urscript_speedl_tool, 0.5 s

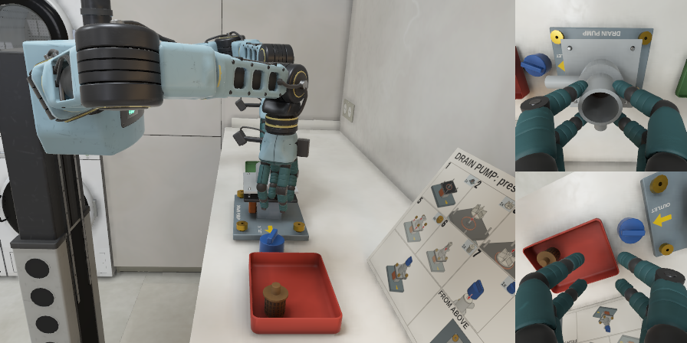R 49 298 685, 1 100 0, 31 0 95, 36, tips 18 -26 131, 19 26 131, -19 25 131, -19 -26 131. L 44 272 924, 0 100 0, -4 0 100, 25, tips 20 20 130, 19 -22 131, -19 -18 130, -19 16 129. Base. Camera 463, 1 34 94, 100 -4 0

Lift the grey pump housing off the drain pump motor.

speedl(in_tool([-0.001, 0.000, 0.000, 0.00, 0.00, 0.00]), a=5) # right
rq_move(172) # right
set_thumb([0.000, 0.000, 0.000]) # right
set_index([0.000, 0.000, 0.000]) # right
set_middle([0.000, 0.000, 0.000]) # right
set_ring([0.000, 0.000, 0.000]) # right
speedl(in_tool([-0.001, 0.000, -0.005, 0.00, 0.00, 0.00]), a=5) # left
rq_move(231) # left
set_thumb([0.000, 0.000, 0.002]) # left
set_index([0.001, 0.000, 0.000]) # left
set_middle([0.000, 0.001, 0.001]) # left
set_ring([0.000, -0.001, 0.002]) # left
set_base([0.000, 0.000, 0.000])
